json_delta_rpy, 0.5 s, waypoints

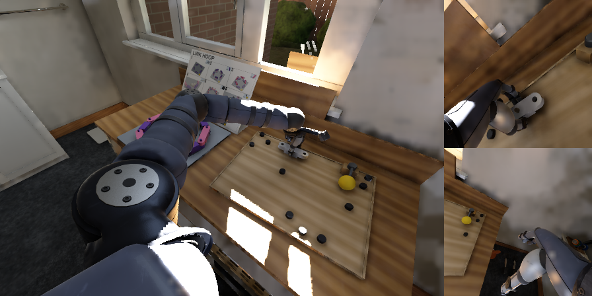R 500 -97 1061, 0 0 -100, 100 0 0, 96, tips 15 -12 123, 21 106 124, 4 106 125, -13 107 122, -28 104 102. L 649 360 758, 0 0 -100, -95 -30 1, 32, tips 15 -21 124, 24 -68 126, 6 -69 125, -10 -40 65, -21 -39 59. Head 56 43. Camera 97 69 1284, 41 60 -68, 83 -56 0

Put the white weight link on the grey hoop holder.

{"right": {"position": {"x": -0.1, "y": 0.2, "z": 0.1}}, "left": {"position": {"x": 0.2, "y": 0.2, "z": 27.8}, "grip": 0.18, "thumb": {"thumb_x": 1.1, "thumb_y": -11.6, "thumb_z": -2.6}, "index": {"index_x": -0.6, "index_y": 4.1, "index_z": -1.4}, "middle": {"middle_x": 0.0, "middle_y": 5.0, "middle_z": -1.5}, "ring": {"ring_x": 0.1, "ring_y": 0.1, "ring_z": -6.1}, "little": {"little_x": 0.5, "little_y": -0.1, "little_z": -4.6}}, "head": {"pan": -0.2, "tilt": 0.0}}
